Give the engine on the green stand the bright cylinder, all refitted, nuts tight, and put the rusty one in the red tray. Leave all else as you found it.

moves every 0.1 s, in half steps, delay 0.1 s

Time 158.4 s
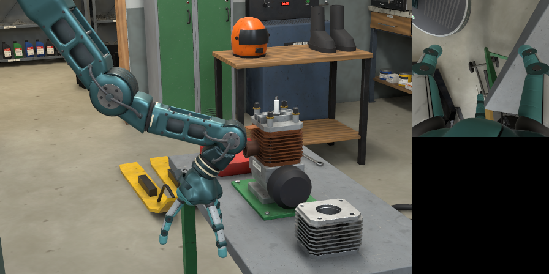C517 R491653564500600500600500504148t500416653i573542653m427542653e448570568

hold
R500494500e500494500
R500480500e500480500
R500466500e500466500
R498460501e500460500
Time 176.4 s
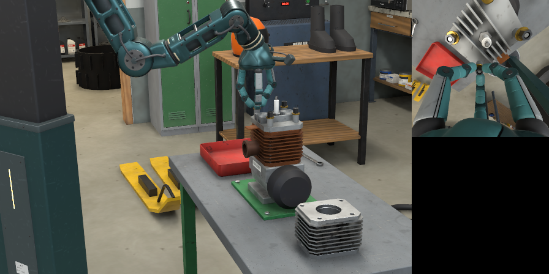C517 R529598648500600500411500455014t500482652i511506653m487508653e453565641

R501500502500514500500t500507497i492495494m510494495
R498500501498458501500t500511495i487492491m515491491
R500500500500414500500i487492491
R500498500500394500500
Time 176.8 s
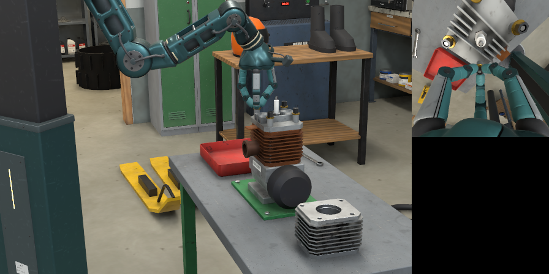C517 R529599649500600500413500450008t500486650i510506651m489506651e452565642

R500498500500392500500t500505497i490494494m510494494
R500498500500392500500t500502499i497498498m503498498
R500498500502406499500t500499500i501500500m499500500
R500498500502482499500t500499500i501501500m499501500
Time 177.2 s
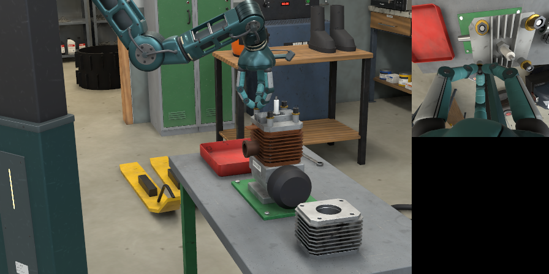C517 R529599649500600500476500403010t500486650i510506652m489507652e460561638

R500498500500566500500t500498500
R498500501500602500500t500499500
R498500501500608500500t500496502i499499501m499501501
R498500501500608500500t500499501i498499499m502499499
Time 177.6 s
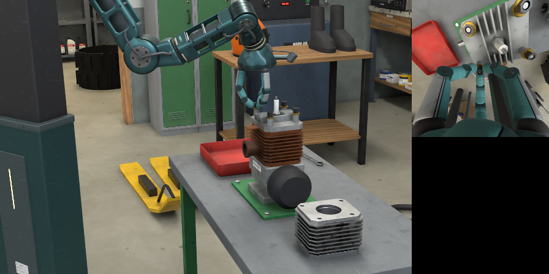C517 R529599648500600500436500423014t500484651i512507652m487507652e457563639

R501500502500600500500t500504499i492495496m508495496
R501500502499562498500t500510496i487493492m513492493
R501498502499522498500t500509495i487493492m513492492
Rt500507496
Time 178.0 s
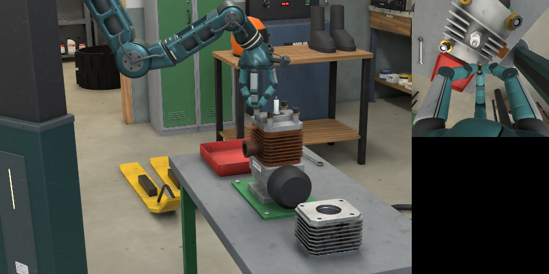C517 R529599648500600500404500471009t500486651i509505651m489506651e451566642

R503498501t500506497
R503498501500492500500
R501498502500454500500
R501498502500414500500
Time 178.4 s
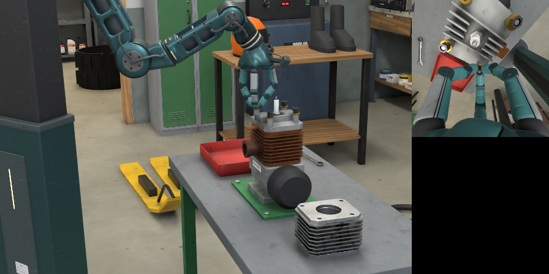C517 R529599649500600500406500465008t500486650i509505651m489506651e451566643

R503498501500394500500
R501498502502392499500t500505498i491495495m509495495
R501498502503392501500t500501499i497498498m503498498
R501498502501406502500t500499500i501500500m499500500
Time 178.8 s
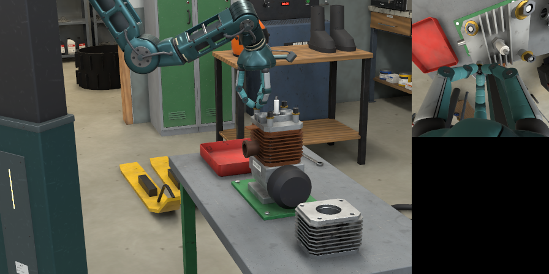C517 R529599648500600500458500409009t500486650i510505651m489506651e458562639

R500498500500482500500t500499500
R498500501500566500500t500499500
R497500502500602500500
R498498501500608500500t500499502i502501501m498501501
